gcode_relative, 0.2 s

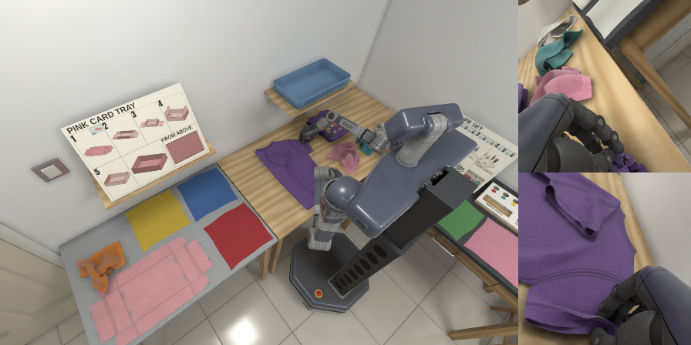R 598 -214 14, 9 4 -99, 50 86 8, 3, tips 16 41 122, 21 57 124, 4 59 124, -13 57 121, -27 59 109. L 272 -105 38, 5 -7 -100, 4 100 -7, 0, tips 16 -49 121, 28 -51 125, 4 -56 125, -13 -48 121, -27 -50 110. Base. Camera -94 700 1225, 45 -36 -81, -60 -80 2

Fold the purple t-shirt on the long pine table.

T1 G91 G1 X0.9 Y1.3 Z-0.4 A0.0 B0.0 C0.0 S0.0
T1 M100 (thumb) 0.0 1.1 -0.4
T1 M100 (index) 0.0 -1.9 -0.7
T1 M100 (middle) 0.0 -1.2 0.1
T1 M100 (ring) 0.0 -0.9 0.0
T1 M100 (little) -0.2 -0.9 0.0
